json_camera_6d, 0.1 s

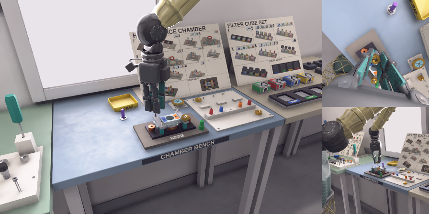R -19 -7 743, 3 87 49, 46 -45 77, 20. Base. Camera 440, -2 -88 -48
{"arm": {"position": [-0.019, -0.007, 0.743], "rotation": [-0.889, -0.200, 0.412, 0.457, -0.445, 0.770], "gripper": 0.020}, "base": [0.000, 0.000, 0.000]}

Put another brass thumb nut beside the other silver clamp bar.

{"arm": {"position": [-0.018, -0.003, 0.745], "rotation": [-0.891, -0.202, 0.406, 0.453, -0.440, 0.775], "gripper": 0.000}, "base": [0.000, 0.000, 0.000]}
